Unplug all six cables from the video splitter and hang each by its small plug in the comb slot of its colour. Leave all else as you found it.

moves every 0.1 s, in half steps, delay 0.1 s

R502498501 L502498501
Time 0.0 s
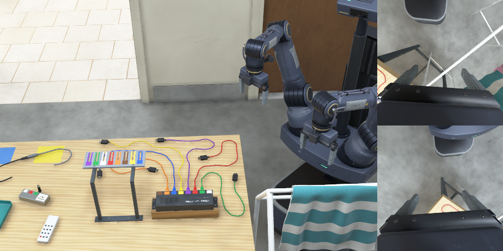C538 R553804678500600500569500427110e585766747 L602807593500600500569500427110e667770632

R502496501 L502496501
R502486501e500488498 L500486502e498488499
R500474502e500474498 L500474502e498474499
R500462502e500460500 L500462502e500460500
R502454501e500458498 L502454501e498458500
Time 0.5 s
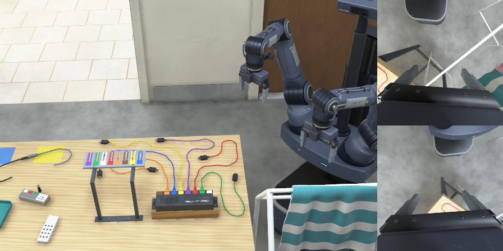C538 R552800679500600500569500427110e585762747 L602802593500600500569500427110e667766632

R502444500e497458495 L502444501e494458499
R502448500e497458497 L502448500e496460499
R500452502e500456498 L500452500e498458499
R500456502e500456500 L500456502e500456498
R502456501e500456500 L502456501e500456500
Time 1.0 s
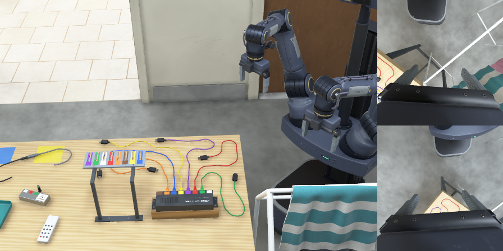C538 R553787678500600500569500427110e585751746 L602790593500600500569500427110e666755632

R502454501e500456498 L502454501e500456500
R502454501e500458498 L502454501e498458500
R500458502e500458498 L500458502e498458500
R500458500e500458498 L500458502e500458500
R502458501e500456500 L502458501e500456498
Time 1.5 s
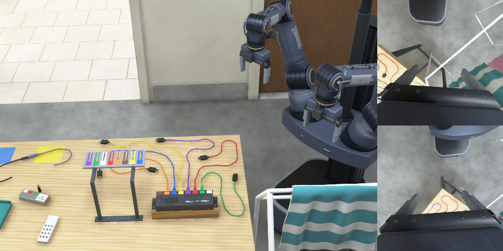C538 R552776678500600500569500427110e585739746 L602779593500600500569500427110e666744632

R502454501e500456500 L502454501e500456498
R502456501e500456500 L502454501e500456500
R500456502e498456499 L502454501e498456500
R502456501e498456499 L502456501e498456500
R502456501e500456500 L500458502e500456498
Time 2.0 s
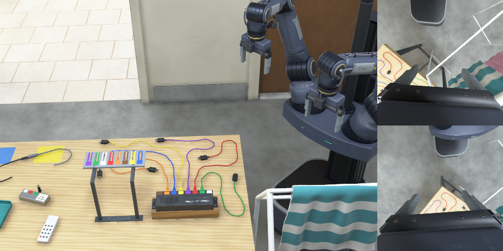C538 R553764678500600500569500427110e585728746 L602767593500600500569500427110e666732632

R502468501e500456502 L500468502e504456499
R500480502e500470502 L502480501e504470499
L502492501
hold
hold
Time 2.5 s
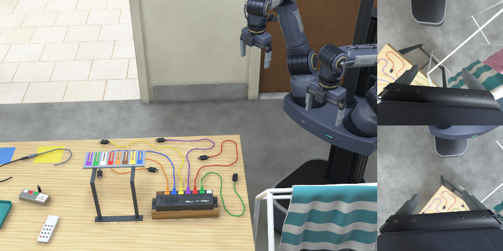C538 R552760678500600500569500427110e585722747 L602763593500600500569500427110e667726632

hold
hold
B501497502
B502491508
R500498502 B503482515
B505473521
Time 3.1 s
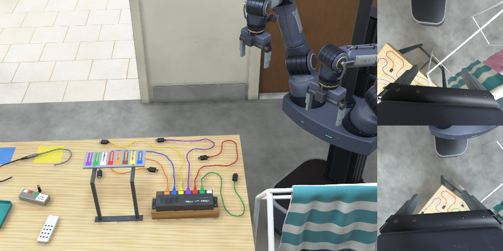C538 R551760678500600500570500429110e581722747 L602763594500600500570500429110e666726634

B507465528
B509459534
B511452540
L500498502 B513446544
B514440549
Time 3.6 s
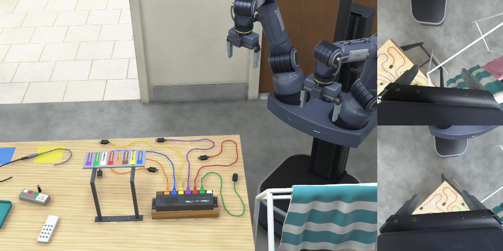C538 R537760677500600500579500438110e559722749 L599763600500600500579500438110e657726648

B515435553
B516432556
B517429559
B518427560
B518426561
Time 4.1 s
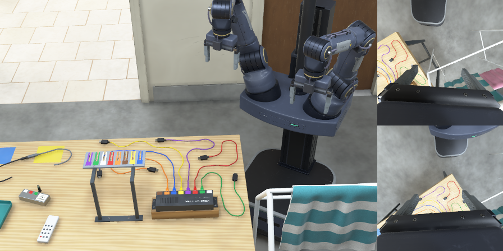C538 R516760672500600500589500455110e523722747 L591763609500600500589500455110e639726667

B518426560
B517429558
B517431556
B516434555
B515439551
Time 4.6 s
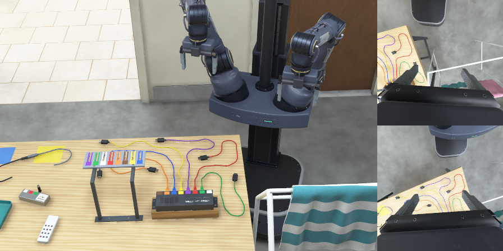C538 R494760662500600500597500474110e486722737 L581763616500600500597500474110e616726682

B513443547
B512448542
B510456536
B508462532
B506470524
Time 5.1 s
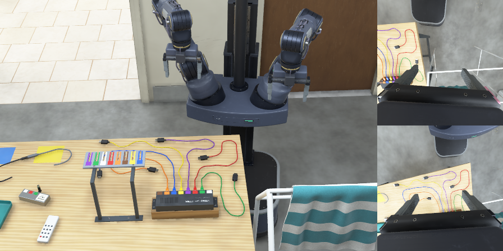C538 R481760652500600500599500489110e463722725 L574763619500600500599500489110e599726691

B504478517
B503486511
hold
hold
hold
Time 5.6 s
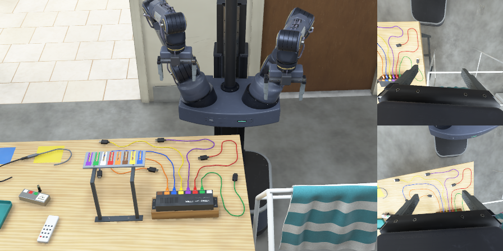C538 R479760650500600500600500492110e457722722 L573763620500600500600500492110e595726692

hold
hold
R493504477490498500460
R484508450478496501460
R476512430469496501460
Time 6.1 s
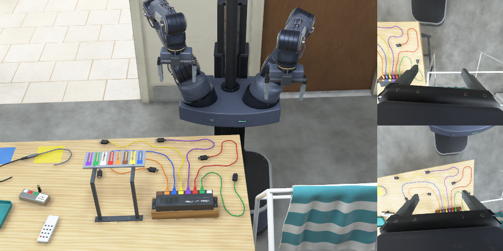C538 R477761645500600493600500494103e457722722 L573763620500600500600500492110e595726692

R473512420465494500460
R472512414463494500460
R471512412461494501460
R471514412461494501460
R472514414461494501469
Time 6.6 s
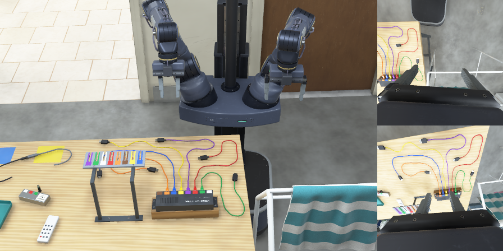C538 R470764623501593463600499499031e456723721 L573763620500600500600500492110e595726692

R475512418463494500500
R476510421464494502500
R480508441472496502500
R487504462482498500500
R493502479489498498500
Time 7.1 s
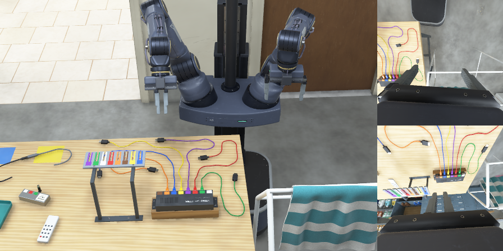C538 R465767606502581441600500503015e455723718 L573763620500600500600500492110e595726692

R498500490494498499500
hold
hold
R500498502
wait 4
R501498504
hold
hold
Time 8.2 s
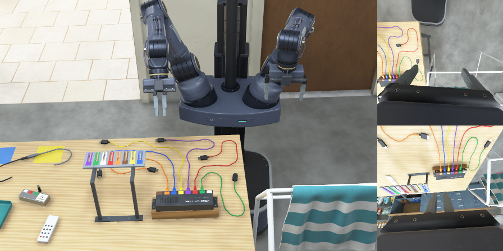C538 R465767604503579439600500504015e454724718 L573763620500600500600500492110e595726692

hold
R504524489504500501500
R505552476511502502500
R506578462516502500500
R507586457518500500500
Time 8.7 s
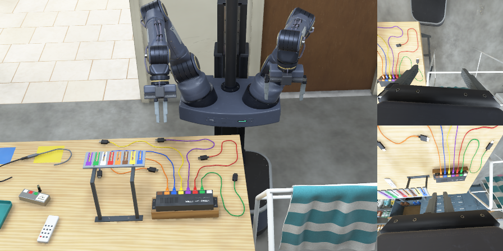C538 R465777600502583444600500503015e455725710 L573763620500600500600500492110e595726692

R508588455518500500500
R510588453517502502500
R509588449517502502500
R508584447516500500500
R506582445516500500500
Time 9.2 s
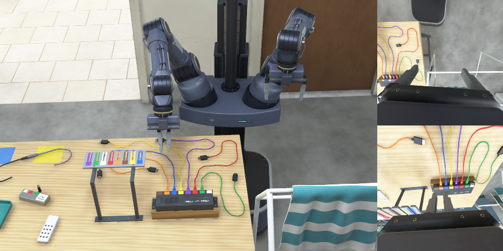C538 R467800586501591459600500503015e459736688 L573763620500600500600500492110e595726692

R506582447516500500500
R506574455513502501500
R504564466
R501548479502500500500
R499532488
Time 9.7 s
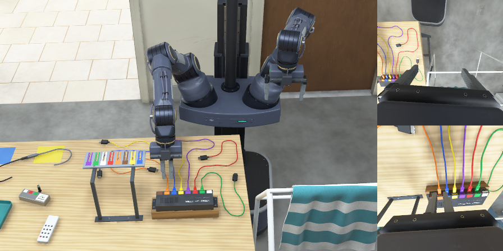C538 R469818576501595468600500502015e462750672 L573763620500600500600500492110e595726692

R501518494
R501510498
hold
hold
hold
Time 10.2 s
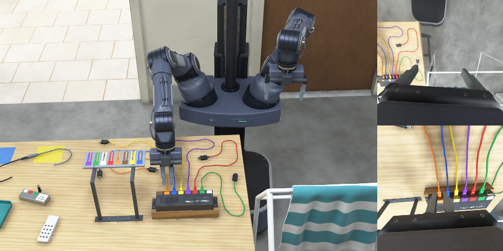C538 R468821574501595468600500502015e462751671 L573763620500600500600500492110e595726692

R499506496
R500514492
R499520488
R499522488
R500526490
R500526492
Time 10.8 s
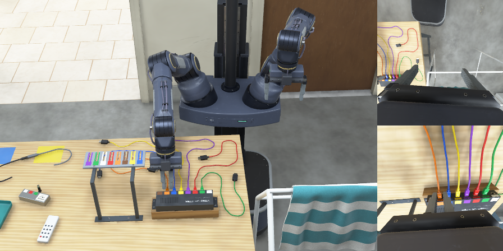C538 R468825571501595468600500502015e463756667 L573763620500600500600500492110e595726692

R499518496
hold
hold
R500496502498500500485
hold
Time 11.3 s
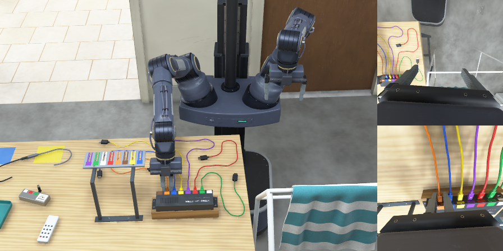C538 R468829570501595467600500502015e463757667 L573763620500600500600500492110e595726692

hold
hold
hold
hold
R503500520
R500498537
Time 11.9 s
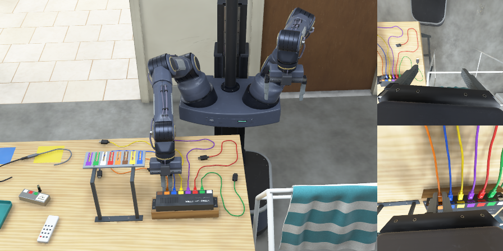C538 R468829570501594467600500502010e463756667 L573763620500600500600500492110e595726692

R498486546492498500500
R493472539479496499500
R488464538469496497500
R487458542463496498500
R486454544460496497500
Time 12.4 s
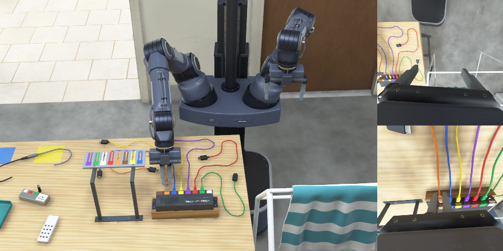C538 R467823580502587452600500504010e457740683 L573763620500600500600500492110e595726692

R486454544462496496500
R481456541462498496500
R479456536461498499500
R473452533459498499500
R468450530461498499500
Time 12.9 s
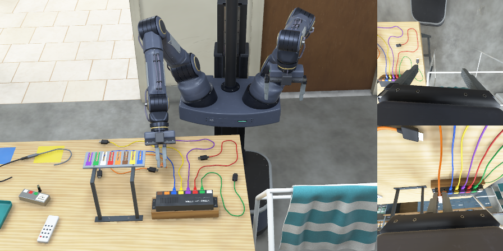C538 R462812590505565425600500507010e452730702 L573763620500600500600500492110e595726692

R460452524460498497500
R455452519460500497500
R447452512461500499500
R440448508461502499500e479504517
R431448502458504497500
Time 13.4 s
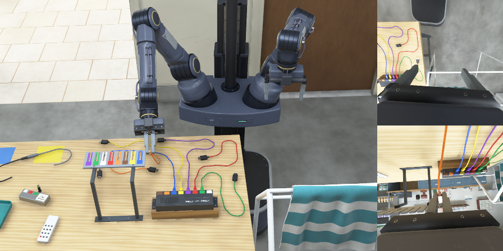C538 R450800595507536407600501507010e445730711 L573763620500600500600500492110e595726692

R427446496458504497500
R421448494461504499500
R426450490463504498500
R441460477469504499500
R462472462479504499500
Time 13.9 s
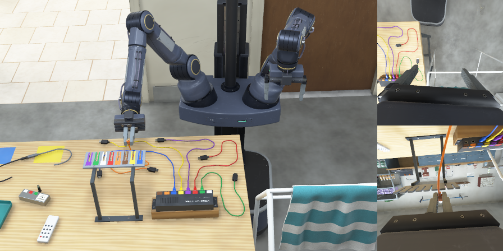C538 R431787593504502400600501504010e439734708 L573763620500600500600500492110e595726692

R482484449489502498500
R495492444
R501496442
R503498444
R504502456
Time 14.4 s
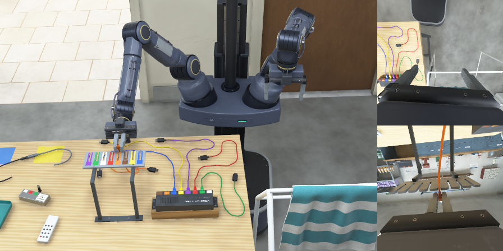C538 R428785579503496400600500503010e437741698 L573763620500600500600500492110e595726692

R503506470
R503504485
hold
hold
hold
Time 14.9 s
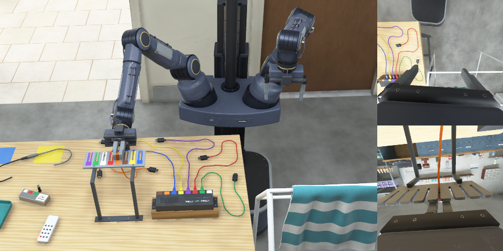C538 R428786573503496400600500503010e437743695 L573763620500600500600500492110e595726692

R500498502500500500510
R500498502500500500505
hold
hold
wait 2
R501498520502500501500
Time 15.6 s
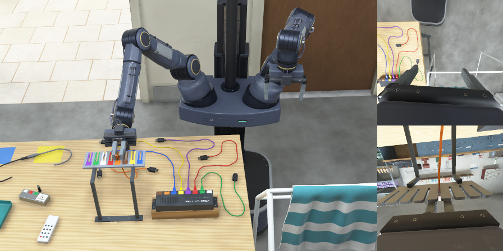C538 R428786573503496400600500503015e437743695 L573763620500600500600500492110e595726692

R500496553506500501500
R506496579513500501500
R518500586523500501500
R537510570531500501500
R555520541537500500500
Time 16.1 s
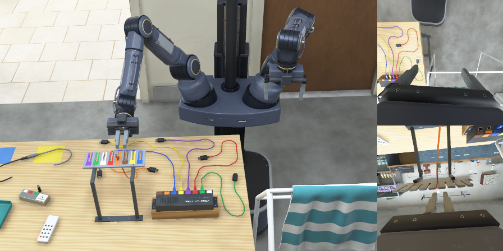C538 R431786590502511401600500502015e441732709 L573763620500600500600500492110e595726692

R567526513539500501500
R569528505539500501500
R568528503539500501500
R567528499541500501500
R565528495541500501500
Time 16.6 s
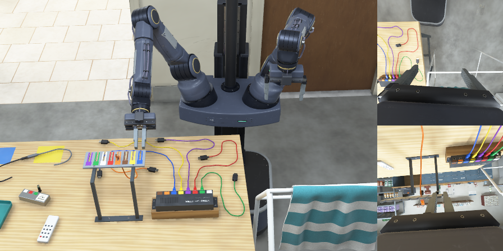C538 R448794591502545410600500502015e447729711 L573763620500600500600500492110e595726692

R560530492541500501500
R557532487541500501500
R553532482541500501500
R548532477539500501500
R545532473539500501500
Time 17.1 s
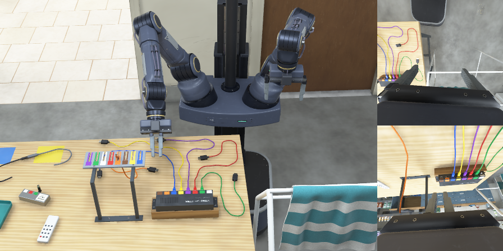C538 R461801587502571429600500502015e449731703 L573763620500600500600500492110e595726692

R542534470539500501500
R542534468539502501500
R537538467537500502500
R535544465535500500500
R525550467527500500500
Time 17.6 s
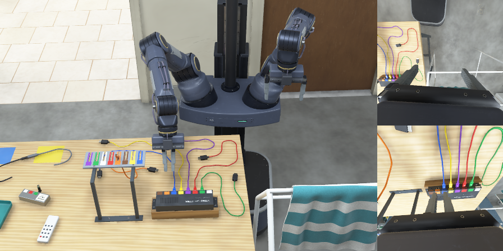C538 R472812577501592460600500502015e457746677 L573763620500600500600500492110e595726692

R516556474516500500500
R505544485
R501522494
hold
hold
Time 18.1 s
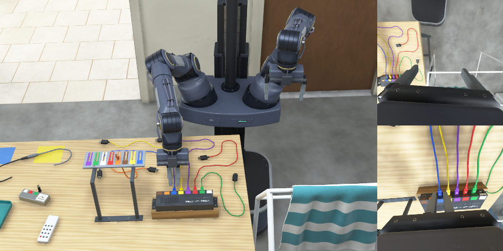C538 R474821573501594467600500502015e461754669 L573763620500600500600500492110e595726692

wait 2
R499514496
R500528492
R500536490
R500532490
R499520494
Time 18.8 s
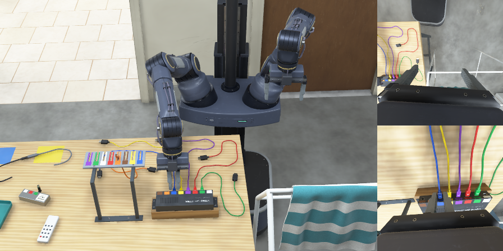C538 R474827571501594467600500502015e461758667 L573763620500600500600500492110e595726692

hold
hold
R501496504500500500485
hold
R502498501
hold
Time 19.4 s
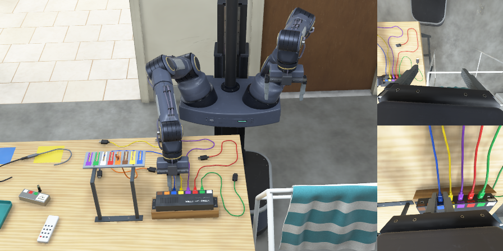C538 R474828571501595467600500502015e461758666 L573763620500600500600500492110e595726692

hold
hold
hold
hold
R501498520
R498496535498500500500
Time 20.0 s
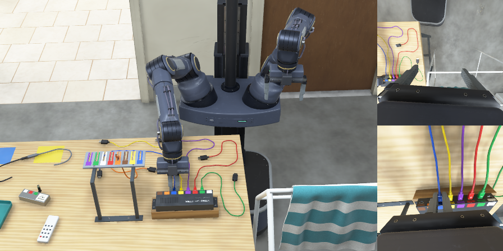C538 R474828571501594467600500502010e461757667 L573763620500600500600500492110e595726692

R496486544489496498500
R490474535479494497500
R487464532470490497500
R485460534466490496500
R483458535462490494500
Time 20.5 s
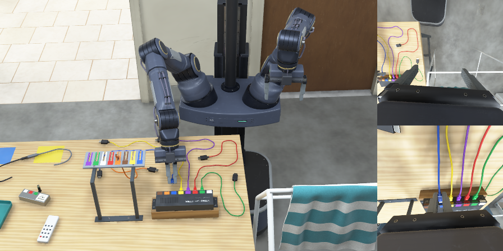C538 R472822580505586450600499508010e453744682 L573763620500600500600500492110e595726692

R482456537462490494500
R481456535462490496500
R481454531462492496500
R478454528460494495500
R475452526460494495500
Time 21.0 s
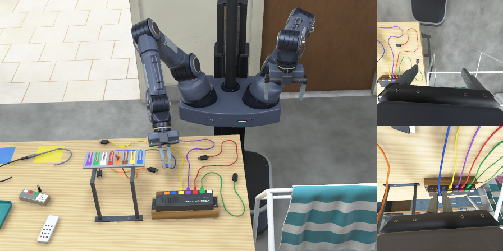C538 R467811588513564424599499516010e446734700 L573763620500600500600500492110e595726692

R473452525460496497500
R472450521460500497500
R467450518460504495500
R464450512460506495500
R459450509460508497500
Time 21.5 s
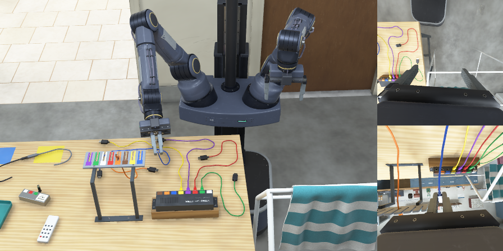C538 R459799593514533407599501515010e445731709 L573763620500600500600500492110e595726692

R460450505462510496500
R459450501462512494500
R458452497464514494500
R466458485469512497500
R474466469477508497500
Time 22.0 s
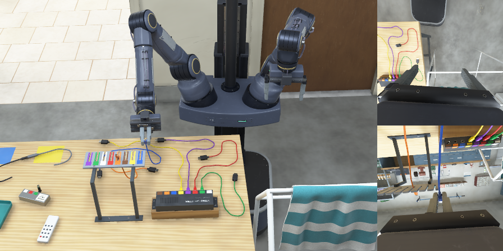C538 R448787592505502400600501505010e443732708 L573763620500600500600500492110e595726692

R487482452485504499500
R497492443494502499500
R503496442
R503496444
R502502456
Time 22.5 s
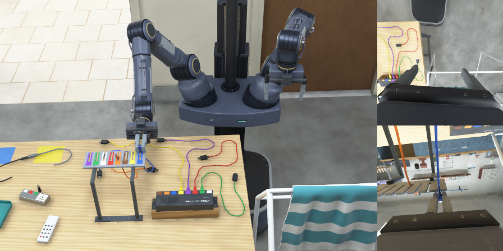C538 R447785578503495400600500503010e442738697 L573763620500600500600500492110e595726692

R503506470
R503506485
hold
R500498502
hold
R501498504500500500510
R500498502500500500505
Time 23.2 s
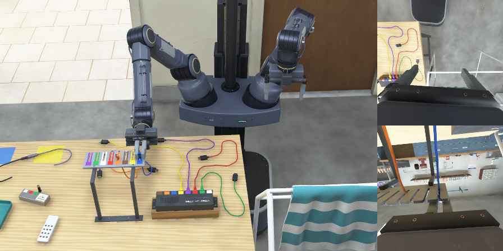C538 R447786573503496400600500503010e442740694 L573763620500600500600500492110e595726692

hold
hold
R502498508
R500496537504500501500
R501496567510500500500
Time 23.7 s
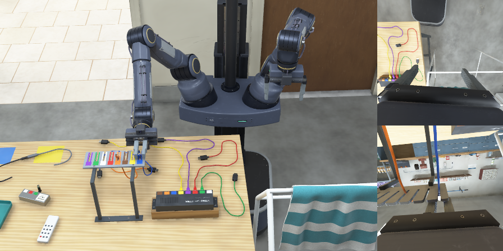C538 R447786574503496400600500503015e442740694 L573763620500600500600500492110e595726692

R509498584519498502500
R520506579527496502500
R533516554535494502500
R545524525538492504500
R551526507540492503500
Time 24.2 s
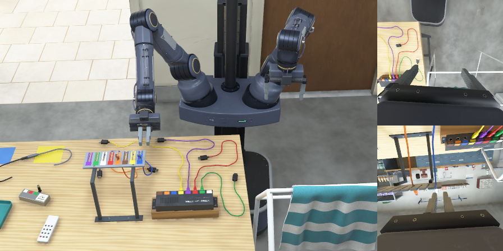C538 R452788591506518402600501506015e446729711 L573763620500600500600500492110e595726692

R550526503540492503500
R549528501540494503500
R547528499540494505500
R548530493542496503500
R540530489540498503500
